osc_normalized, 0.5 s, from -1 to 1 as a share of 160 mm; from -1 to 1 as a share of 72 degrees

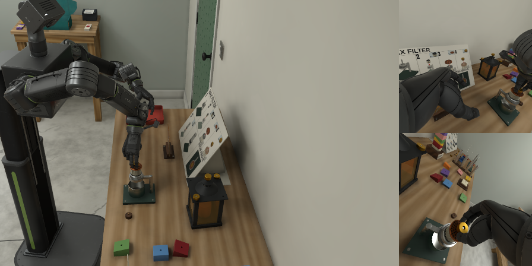R 481 -220 171, 0 1 -100, 0 -100 -1, 20, tips 12 23 104, 20 56 105, 5 55 106, -8 36 47, -18 35 43. L 461 29 253, 0 -71 -71, -100 0 0, 37, tips 12 -5 105, 13 -73 106, 6 -37 62, -8 -33 55, -18 -32 50. Base. Camera 762 -1342 1096, -3 83 -56, 99 9 7

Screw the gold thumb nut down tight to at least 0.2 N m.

[-0.008, -0.002, -0.005, 0.006, 0.002, 0.786, 0.32, -0.001, -0.030, 0.002, -0.001, 0.020, 0.000, -0.001, 0.026, 0.002, 0.000, 0.000, 0.000, 0.000, 0.000, 0.000, -0.001, -0.001, 0.000, 0.000, 0.000, 0.000, 0.07, 0.000, 0.000, 0.000, 0.000, 0.000, 0.000, 0.000, 0.000, 0.000, 0.000, 0.000, 0.000, 0.000, 0.000, 0.000, 0.000, 0.000, 0.000]
